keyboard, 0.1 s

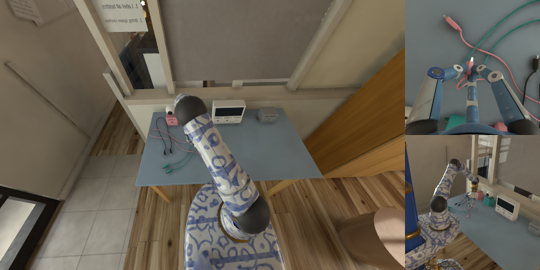R -56 725 485, 10 97 -22, -94 16 29, 3, tips 0 -18 146, 5 1 147, -5 1 147. Base. Camera 786, 0 80 60, 100 0 0

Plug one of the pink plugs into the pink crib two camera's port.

> a5 w3 i2 e6 j1 z36
